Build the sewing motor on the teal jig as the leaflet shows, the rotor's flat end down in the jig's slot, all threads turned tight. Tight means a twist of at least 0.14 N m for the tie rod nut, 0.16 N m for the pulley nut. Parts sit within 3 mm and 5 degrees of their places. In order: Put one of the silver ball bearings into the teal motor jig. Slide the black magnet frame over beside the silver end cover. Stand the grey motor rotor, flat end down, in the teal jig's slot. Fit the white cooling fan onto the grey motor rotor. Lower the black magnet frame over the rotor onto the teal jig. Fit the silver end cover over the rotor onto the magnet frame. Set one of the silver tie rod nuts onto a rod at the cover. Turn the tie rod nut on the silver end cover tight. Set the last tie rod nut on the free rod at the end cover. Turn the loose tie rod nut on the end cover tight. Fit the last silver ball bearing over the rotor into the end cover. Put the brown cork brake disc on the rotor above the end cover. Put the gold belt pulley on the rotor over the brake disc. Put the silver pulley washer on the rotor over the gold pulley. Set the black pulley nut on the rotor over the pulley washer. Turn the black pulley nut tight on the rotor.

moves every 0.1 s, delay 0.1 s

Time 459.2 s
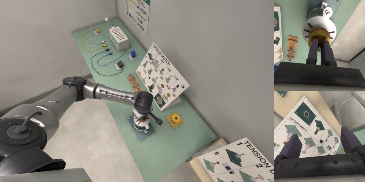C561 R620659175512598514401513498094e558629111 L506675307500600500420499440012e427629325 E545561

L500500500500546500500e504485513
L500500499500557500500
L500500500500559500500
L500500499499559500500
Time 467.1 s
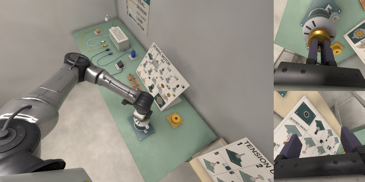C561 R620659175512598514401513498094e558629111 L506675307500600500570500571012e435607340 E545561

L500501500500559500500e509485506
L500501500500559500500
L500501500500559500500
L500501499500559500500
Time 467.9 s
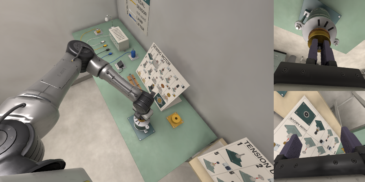C561 R620659175512598514401513498094e558629111 L506675308500600500557500418012e442595344 E545561

L500500500500546500500
L500500499500523500500
hold
hold
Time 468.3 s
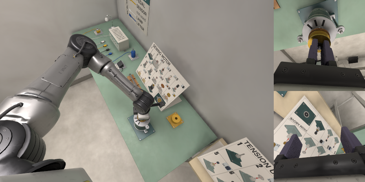C561 R620659175512598514401513498094e558629111 L506675307500600500507500400012e444592345 E545561

hold
hold
L500500500500500500510
L500500500500500500508
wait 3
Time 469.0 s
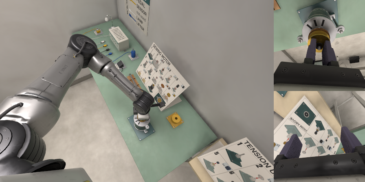C561 R620659175512598514401513498094e558629111 L506675307500600500507500400020e444592345 E545561

hold
L500500500500487500500
L500500500500463500500
L500501500500447500500
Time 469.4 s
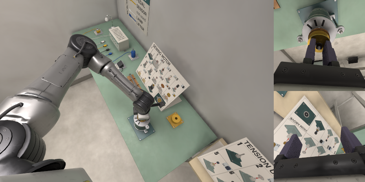C561 R620659175512598514401513498094e558629111 L506675307500600500521500402020e443593345 E545561

L500501500500442500500
L500500500500441500500
L500500500500441500500
L500500500500442500500e493512496
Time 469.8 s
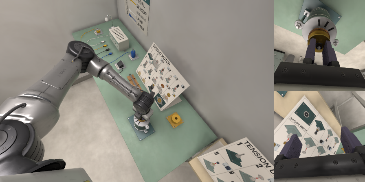C561 R620659175512598514401513498094e558629111 L506675307500600500588500453020e438600343 E545561

L500500500500442500500
L500500500500442500500
L500500500500441500500
L500500500500441500500e494511495
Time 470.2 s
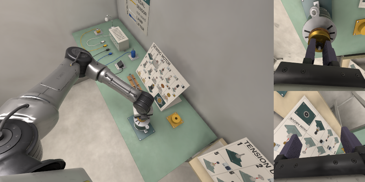C561 R620659175512598514401513498094e558629111 L506675307500600499593500537020e435606341 E545561

L500500500500442500500
L500500500500442500500
L499501500500441500500
L500500500500441500500
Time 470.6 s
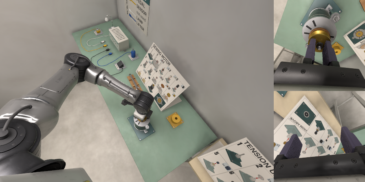C561 R620659175512598514401513498094e558629111 L506675307500600500532500595020e432611338 E545561

L500500500500442500500e496511494
L500500500500442500500
L500500500500441500500
L500500500500441500500
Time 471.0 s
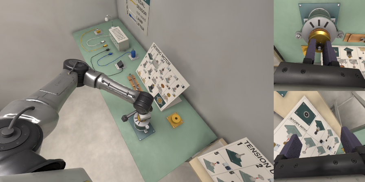C561 R620659175512598514401513498094e558629111 L506675308500600500448500585020e430617335 E545561

L500500500500441500500
L500500500500441500500
L500501500500442500500e497514490
L500501500500442500500
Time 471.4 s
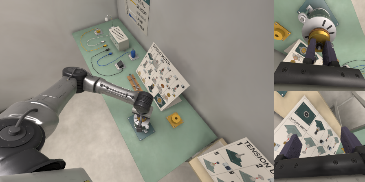C561 R620659175512598514401513498094e558629111 L506675307500600499401500515020e428624330 E545561

L500500500501441500500
L500500499500455500480
L500500500500478500500
hold
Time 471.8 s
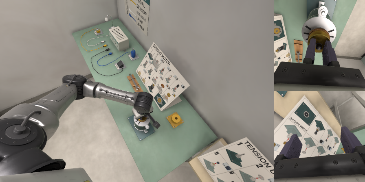C561 R620659174512598514401513498094e558629111 L506675307500600499416500445020e426629326 E545561

hold
hold
hold
hold
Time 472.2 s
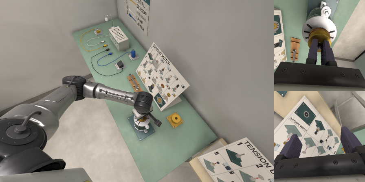C561 R620659175512598514401513498094e558629111 L506675308500600500417500444012e426629326 E545561

hold
L500500499500513500500
L500500499500536500500e503487510
L500500500500553500500
L500500500499558501500
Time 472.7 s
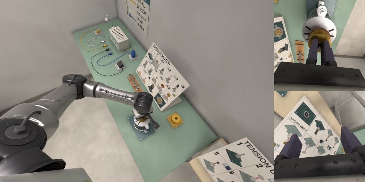C561 R620659175512598514401513498094e558629111 L506675307500600500403500476012e427624329 E545561

L500500500500559501500
L500500499500559500500
L500500500499559500500e505483512
L500500500500559500500
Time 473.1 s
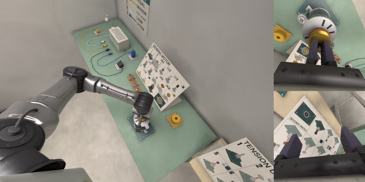C561 R620659175512598514401513498094e558629111 L507675307500600500419500559012e430618334 E545561

L499500500500559500500
L499500499500559500500
L499500500500559501500
L499500500500559501500e508485508
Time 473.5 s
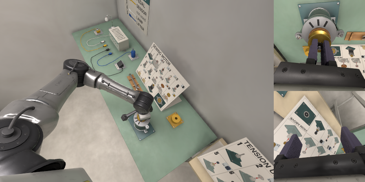C561 R620659175512598514401513498094e558629111 L507675307500600500494500600012e432612337 E545561

L499500500500559501500
L499500500500559500500
L500500500500558500500
L500500500500558500500e508485507
